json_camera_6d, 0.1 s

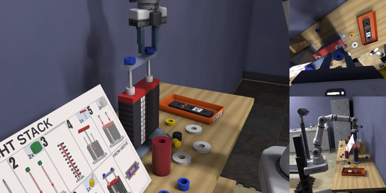R 10 -149 981, 0 92 39, 79 -25 57, 41. Camera 1378, 0 -92 -39
{"arm": {"position": [0.010, -0.149, 0.981], "rotation": [-0.617, -0.306, 0.725, 0.787, -0.246, 0.566], "gripper": 0.041}}

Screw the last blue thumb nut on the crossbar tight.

{"arm": {"position": [0.010, -0.149, 0.981], "rotation": [-0.597, -0.313, 0.739, 0.803, -0.238, 0.547], "gripper": 0.001}}
